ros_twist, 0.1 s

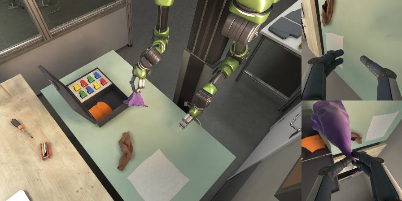R 424 -67 1155, 54 28 -79, -7 96 29, 0, tips 0 -6 144, 12 7 145, -12 7 145. L 286 232 977, 67 0 -74, -74 1 -67, 40, tips 0 29 145, 12 -28 147, -12 -28 147. Base. Camera 841 476 2084, -39 -39 -83, -73 68 3

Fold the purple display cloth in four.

right_twist: {linear: {x: -0.022, y: 0.093, z: 0.016}, angular: {x: 0.11, y: -0.13, z: 0.02}}
right_gripper: {position: 0.000}
right_thumb: {thumb_x: 0.000, thumb_y: 0.000, thumb_z: 0.000}
right_index: {index_x: 0.000, index_y: 0.000, index_z: 0.000}
right_middle: {middle_x: 0.000, middle_y: 0.000, middle_z: 0.000}
left_twist: {linear: {x: 0.000, y: 0.000, z: 0.000}, angular: {x: 0.00, y: 0.00, z: 0.00}}
left_gripper: {position: 0.040}
left_thumb: {thumb_x: 0.000, thumb_y: 0.000, thumb_z: 0.000}
left_index: {index_x: 0.000, index_y: 0.000, index_z: 0.000}
left_middle: {middle_x: 0.000, middle_y: 0.000, middle_z: 0.000}
cmd_vel: {linear: {x: 0.000, y: 0.000}, angular: {z: 0.00}}
